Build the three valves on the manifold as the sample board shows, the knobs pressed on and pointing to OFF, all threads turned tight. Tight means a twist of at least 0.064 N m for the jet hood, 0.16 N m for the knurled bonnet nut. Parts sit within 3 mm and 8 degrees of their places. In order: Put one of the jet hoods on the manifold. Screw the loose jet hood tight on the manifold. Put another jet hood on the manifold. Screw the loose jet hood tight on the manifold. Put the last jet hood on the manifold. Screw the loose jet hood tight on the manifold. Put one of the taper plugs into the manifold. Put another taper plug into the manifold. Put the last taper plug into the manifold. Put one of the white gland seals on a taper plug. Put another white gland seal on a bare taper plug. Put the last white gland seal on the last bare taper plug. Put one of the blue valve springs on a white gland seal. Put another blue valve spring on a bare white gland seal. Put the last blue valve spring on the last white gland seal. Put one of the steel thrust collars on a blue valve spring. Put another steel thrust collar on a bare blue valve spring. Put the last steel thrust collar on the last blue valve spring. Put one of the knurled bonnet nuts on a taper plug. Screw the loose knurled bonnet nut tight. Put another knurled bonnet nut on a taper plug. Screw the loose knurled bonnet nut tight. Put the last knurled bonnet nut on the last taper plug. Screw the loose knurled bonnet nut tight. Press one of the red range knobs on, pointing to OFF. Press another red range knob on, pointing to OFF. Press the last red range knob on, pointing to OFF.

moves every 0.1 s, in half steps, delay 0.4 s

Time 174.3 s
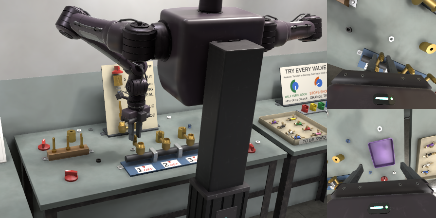C523 R591682712500600500594500534110e647588671 L487701641500600500568500573027e432585621

L419470502500466500500
L408484502500468500500
L404494503500468500500e464502424
L404502503500468500500e470516427
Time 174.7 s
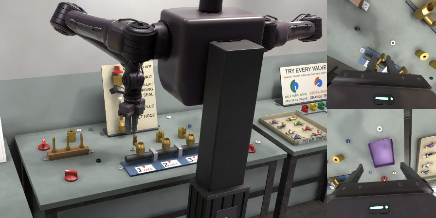C523 R592682712500600500594500534110e647588671 L481693641500600500553500585027e428582616

L402510501500468500500
L405514501500468500500
L414514502500468500500
L425512502500468500500
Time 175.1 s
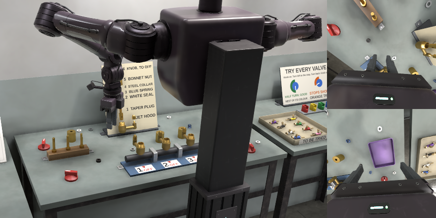C523 R591682712500600500594500534110e647588671 L461690642500600500530500595027e420579599

L442510503501468501500
L460508502501470501500
L480504499500482500500
L496500498500494500500
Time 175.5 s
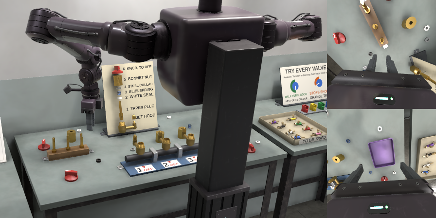C523 R591682712500600500594500534110e647588671 L441693643501600500506500600027e416582588

hold
hold
hold
hold
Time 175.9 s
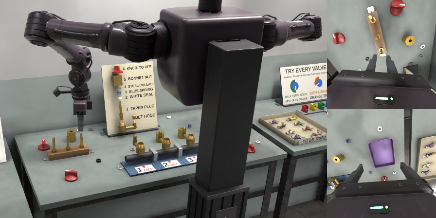C523 R591682712500600500594500534110e647588671 L434695644501600500488500599027e415583585

L502518496
L503538497
L501548499
L499546499
L500536497
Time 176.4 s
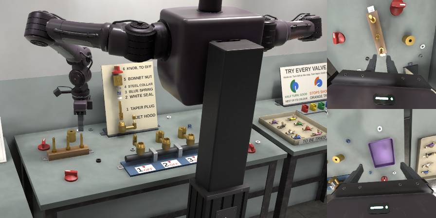C523 R591682712500600500594500534110e647588671 L434695644500600500488500599027e415583585

L500524497
L501510499
L500502497
hold
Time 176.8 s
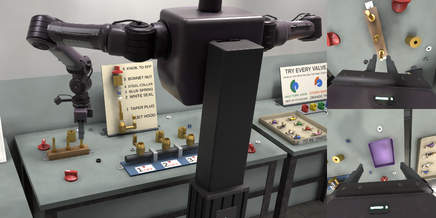C523 R591682712500600500594500534110e647588671 L434705644500600500488500599027e416587589

L500498497500500500473
hold
hold
hold
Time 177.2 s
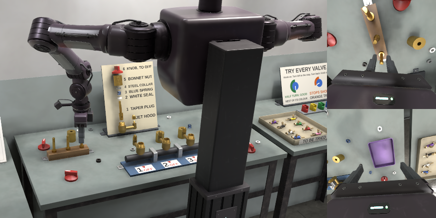C523 R591682712500600500594500534110e647588671 L434708643500600500489500599027e416589590

hold
hold
hold
hold
hold
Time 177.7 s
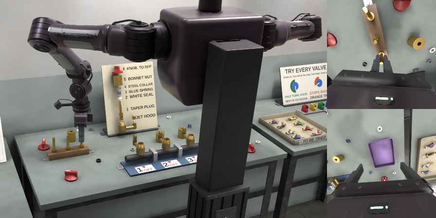C523 R591682712500600500594500534110e647588671 L434708643500600500489500599010e416589590

hold
L500478497501510501500
L503454500501522501500
L518434499500526500500e500464494
L538422500499526499500
L564428503500526500500
L583444504499526501500
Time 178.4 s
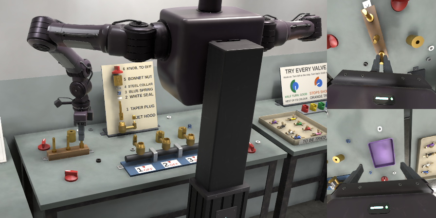C523 R591682712500600500594500534110e647588671 L434703644500600501497499600009e416586588

L596456506499526501500
L600464507500526500500
L602472506500526500500e525484567
L603476504499526499500e533484576
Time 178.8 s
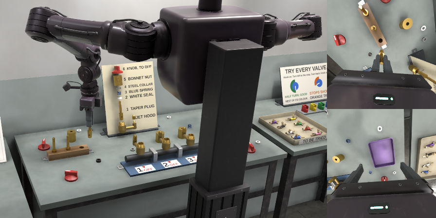C523 R591682712500600500594500534110e647587671 L444690644500600501514499599009e416580587

L603480504499526499500
L605482506501526499500
L605486506501526499500
L606488505500526500500
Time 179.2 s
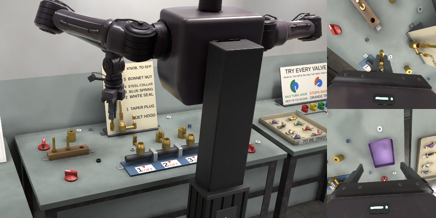C523 R591682712500600500594500534110e647588671 L467683646499600500534500594009e420577599

L606490505500526500500
L605494506501526499500
L605496506501526499500
L605498506500526500500
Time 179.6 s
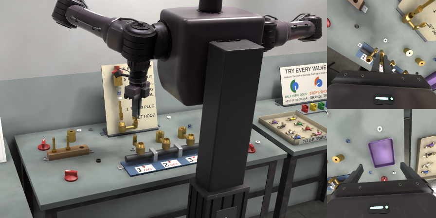C523 R591682712500600500594500534110e647588671 L490679648500600500552500586009e429576617

L605502506499526499500
L603506504499526499500
L596510506501526499500
L585516505501526499500
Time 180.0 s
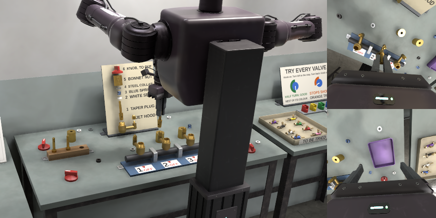C523 R591682712500600500594500534110e647588671 L513678650500600500568500574009e446577633

L561522503501526499500
L535522500501524499500
L516512499501514499500
hold
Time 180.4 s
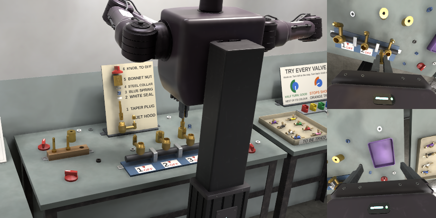C523 R592682712500600500594500534110e647588671 L536680652500600500581500558009e467580644

hold
hold
L499504496
L499512496
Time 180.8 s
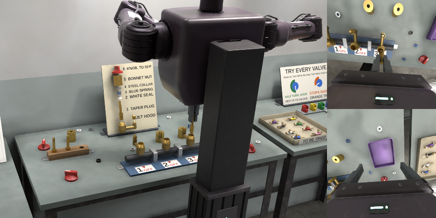C523 R591682712500600500594500534110e647588671 L543684653500600500588500547009e477582646

L499518496
L499522496
L497526497
L499526499
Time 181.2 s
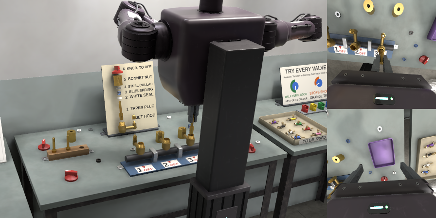C523 R591682712500600500594500534110e647588671 L543685652500600500588500547009e477582646

L500520497
L497514497
L499506499
hold
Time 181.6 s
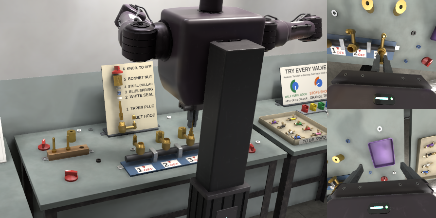C523 R591682712500600500594500534110e647588671 L542691652500600500588500547009e478585647

hold
L500500497500500500513
hold
hold
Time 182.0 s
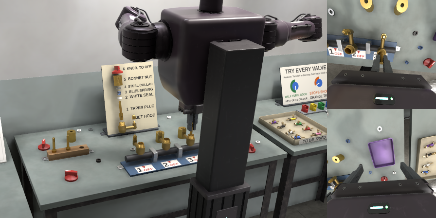C523 R591682712500600500594500534110e647588671 L543693652500600500588500547009e478587647

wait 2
L497498497
L497494497501498501504
L497474497501490501500
L496450496500480500500
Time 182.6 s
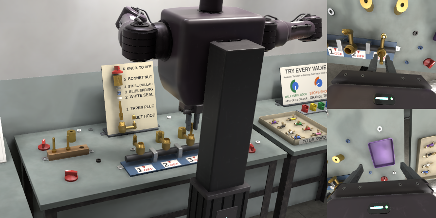C523 R591682712500600500594500534110e647588671 L543694652500600500588500547022e479587647

L486428497500474500500
L473416495500474500500e463448490
L454416492500474500500e452426482
L435424490500474500500e439432473
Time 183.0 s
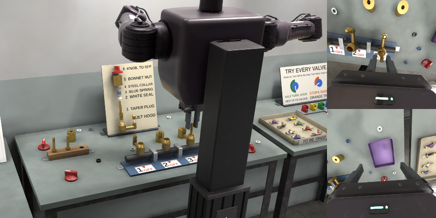C523 R591682712500600500594500534110e647588671 L542690652500600500586500552026e478586647

L420440488500474500500e422452464
L407458486500474500500e421450454
L400476484500474500500e418458445
L399488486499474501500e415478442
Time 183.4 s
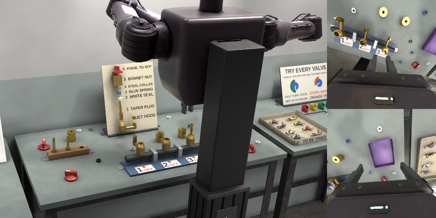C523 R591682712500600500594500534110e647588671 L535672651500600500574500568026e470575644

L397500484499474501500
L397508484500474500500
L399514486500476500500
L397520487500476500500
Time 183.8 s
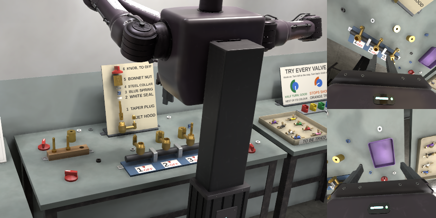C523 R591682712500600500594500534110e647588671 L514664649500600501559499581026e452564634

L399524486500474500500
L401526486500474500500
L401530486499474501500
L403534487500474503500
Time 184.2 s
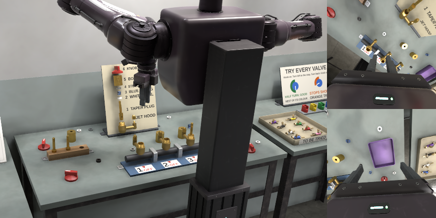C523 R591682712500600500594500534110e647588671 L492666646500600500542500591026e434565619

L403536487501474501500
L404536486500474500500
L404538486500474500500e479540437
L406540487501474501500e483542442
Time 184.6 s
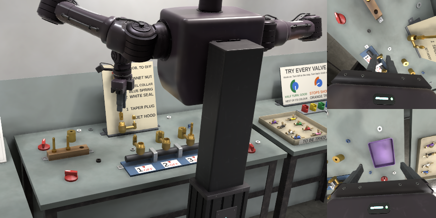C523 R591682712500600500594500534110e647588671 L470673643500600500523500597026e422569601

L407542486501474501500e490526454
L408542487501476501500
L413542489500474500500
L424538489500474500500
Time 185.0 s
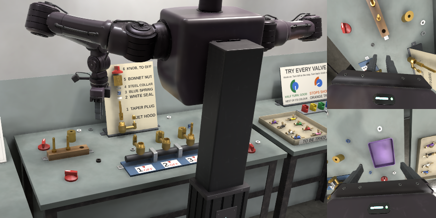C523 R591682712500600500594500534110e647588671 L449682641501600500503500600026e416576586

L442528491501474501500
L461520493501476501500
L480508497500486500500
L496500498500496500500
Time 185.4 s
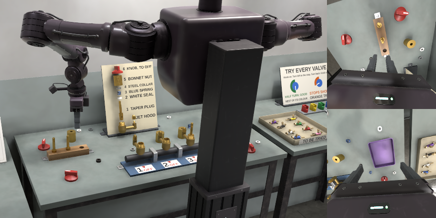C523 R591682712500600500594500534110e647588671 L429691638500600500483500599026e415582577

hold
hold
hold
hold
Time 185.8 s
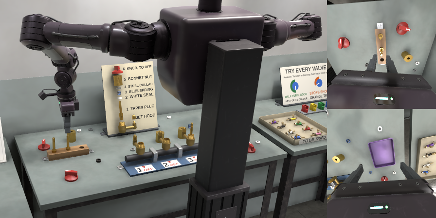C523 R591682712500600500594500534110e647588671 L421695637500600500470500595026e414584576

hold
L503500497
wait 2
L501498499
hold
L500508497
